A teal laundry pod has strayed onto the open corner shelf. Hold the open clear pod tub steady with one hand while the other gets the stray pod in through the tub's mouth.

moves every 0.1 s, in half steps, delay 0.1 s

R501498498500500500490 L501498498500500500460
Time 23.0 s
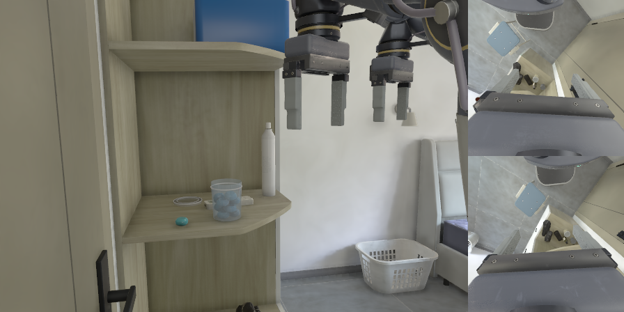C508 R586507434500600500426500433110e656480416 L532507382500600500426500432110e549480312

R494506501503498503500 L495506505502500501460
R483516506504496509500 L485516516503502503460
R464532515508492517500 L471530532505502505500
R443548526514488523500 L451546553508504506460
R427556532517486529500 L437552564510504508469
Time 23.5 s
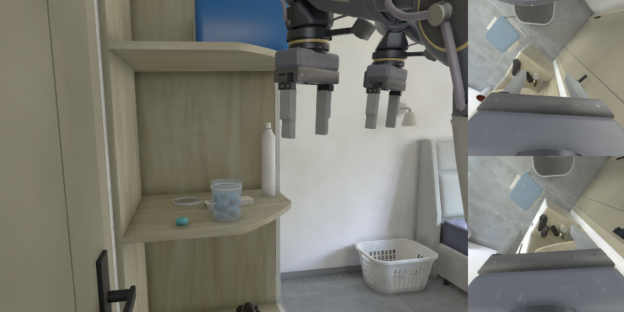C508 R580513437491599505430497429100e657480416 L527512388497600503425500433073e549480314

R425554532518486531500 L436550567512504507500
R425554532518484531500 L436550567513504509500
R424552533518484531500 L434548567513504509500
R422552535518484533500 L432546570513504509500
R422550535518484533500 L431546572513504509500
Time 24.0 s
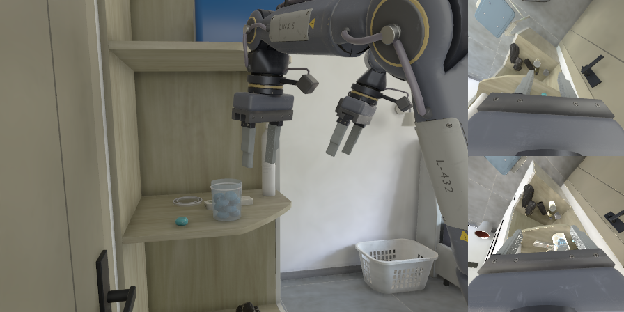C508 R557530448460590517444491418100e656481417 L507528408490598514422501437049e543481329

R422550533518486533500 L433546572513504509500
R421548531518486531500 L434544569513504509500
R419548532518484531500 L432546570513504509500
R421546531518484531500 L432544570511504510500
R423544531518484533500 L434544569511504510500
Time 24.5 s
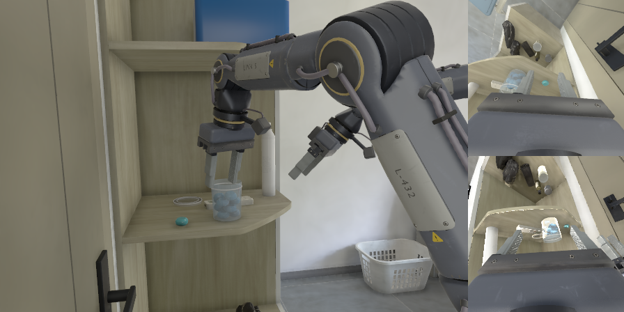C508 R537542456436573523458491410100e650482422 L490540426484596524420501440049e537486341

R423544531518486533500 L434546569513504509500
R423544529518486531500 L436548569513504509500
R422544527518484531500 L436552569513504509500
R427540524517486529500 L445552563513504509500
R433536520515488527500 L453550554510504508500
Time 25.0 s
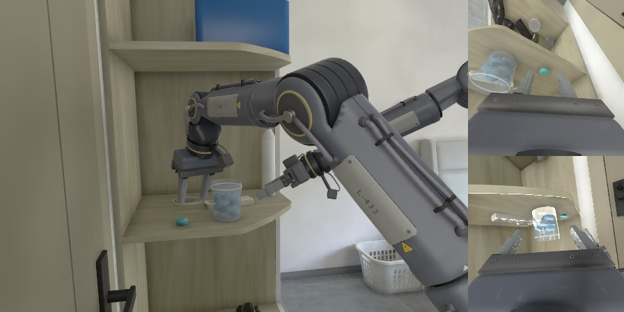C508 R515555464415548522473496404100e634488433 L472554445477591534418500443049e527497357

R449524512511490522500 L468540539508504506500
R469514507507494513500 L485528522507502504500
R486506501506496507500 L496514507
R496502499503498503500 L500504500
hold
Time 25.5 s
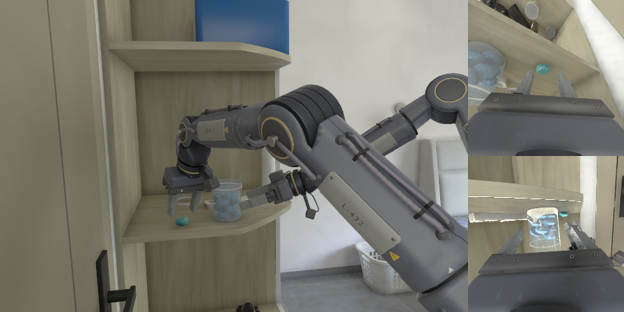C508 R505560467408534519480500402100e623496440 L465562453474588539417500445049e523505363

hold
L502498500
hold
R501498498
R501496498
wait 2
R500498498500500500497 L500502502500500500497
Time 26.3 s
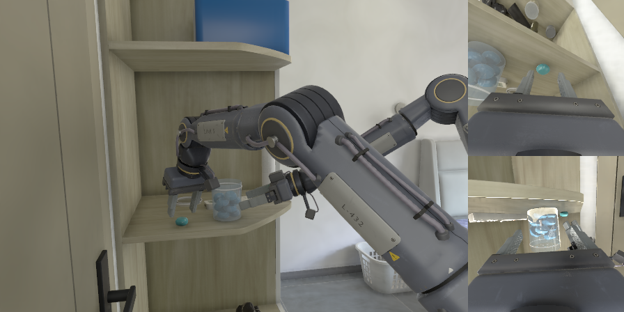C508 R505560467408534519480500402100e623496440 L465563453474588539417500445049e523505364

R490500502 L497518513500500502496
R479504505 L493536524
R464510511 L492536525
R454512513500500500497 L493528514500500500497
R455512511 L497514505
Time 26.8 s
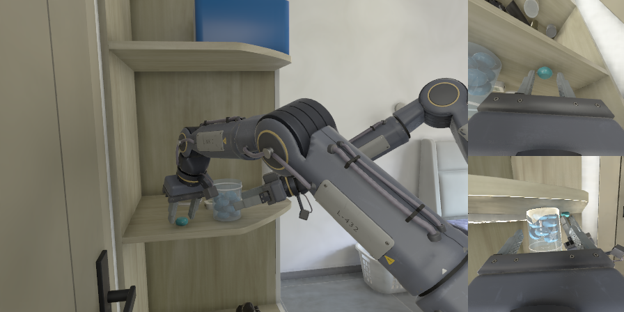C508 R500561469408534519480500402097e619499442 L464569457474588539417500445045e521510368

R463510507500500502497 L502502500500502500497
R474508502
R484504502500500500497 L501496498500500500497
R494500501 L501498498
R500500500500502500497 L504498499500500500497
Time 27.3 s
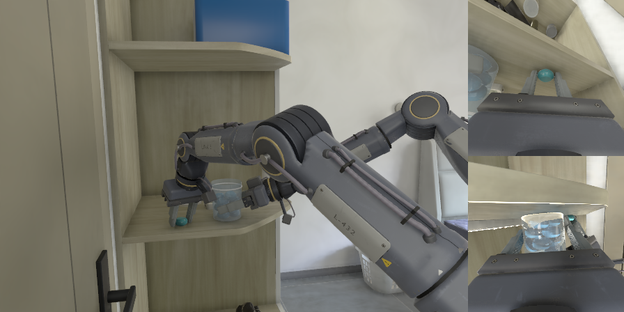C508 R490564471408534519480500402088e611505444 L463571458474588539416500445036e521512369

hold
R501498498500500500497 L501498498500500502497
hold
R504498499500500500497
hold
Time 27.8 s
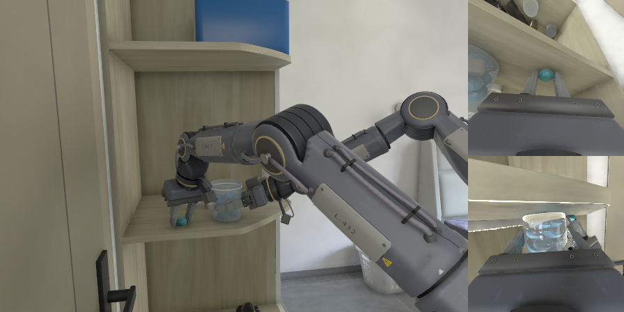C508 R490564471408534519480500402079e611505444 L463571458474588539416499445031e521512369

R501498498500500500497 L502498500500500500497
L504492499500500500496
L504480501
L507458502
R502498500500500500496 L515434505
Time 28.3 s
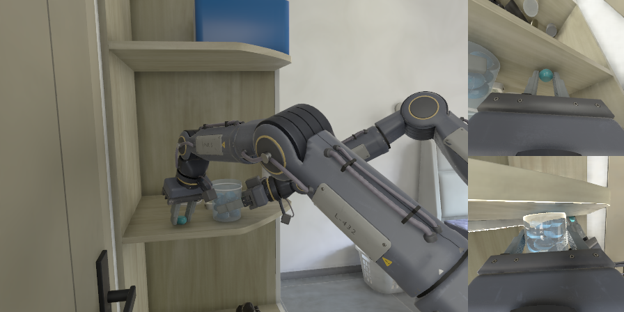C508 R490564471408534519480500402079e611505444 L463568458474588539416499445028e522511370

R504498499500500500508 L524420507
L530418507500500498497
L542426511500502498496
R501498498 L555436514502502500508
L566450519
